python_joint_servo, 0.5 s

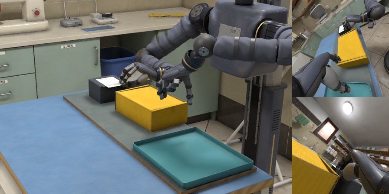R joints 40 39 -81 128 -52 -99 85, 508 -156 974, 83 -23 -50, 48 -14 87, 0, tips 15 37 124, 22 50 125, 4 52 125, -13 50 121, -28 49 110. L joints 102 61 -98 106 111 -57 -26, 506 199 1022, 0 0 -100, -40 92 0, 86, tips 15 4 124, 24 -97 125, 6 -97 126, -9 -40 66, -22 -39 60. Torso joints 677. Base. Camera 1354 1385 1562, -49 -80 -35, -85 52 1
right.servo_j([0.700, 0.681, -1.415, 2.234, -0.914, -1.734, 1.481])
right.gripper.move(0.000)
right.move_thumb(0.015, 0.037, 0.124)
right.move_index(0.022, 0.050, 0.125)
right.move_middle(0.004, 0.052, 0.125)
right.move_ring(-0.013, 0.050, 0.121)
right.move_little(-0.028, 0.049, 0.110)
left.servo_j([1.774, 1.068, -1.705, 1.855, 1.944, -0.989, -0.455])
left.gripper.move(0.086)
left.move_thumb(0.015, 0.004, 0.124)
left.move_index(0.024, -0.097, 0.125)
left.move_middle(0.006, -0.097, 0.126)
left.move_ring(-0.009, -0.040, 0.066)
left.move_little(-0.022, -0.039, 0.060)
torso.move(0.677)
base.move(0.000, 0.000, 0.000)

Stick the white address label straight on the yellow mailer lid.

right.servo_j([0.717, 0.692, -1.393, 2.271, -0.886, -1.731, 1.448])
right.move_thumb(0.016, 0.049, 0.120)
right.move_index(0.021, 0.044, 0.123)
right.move_middle(0.004, 0.048, 0.123)
right.move_ring(-0.012, 0.048, 0.121)
left.servo_j([1.775, 1.069, -1.705, 1.857, 1.944, -0.989, -0.454])
left.move_middle(0.007, -0.097, 0.126)
left.move_little(-0.021, -0.039, 0.060)
base.move(0.000, 0.000, 0.001)
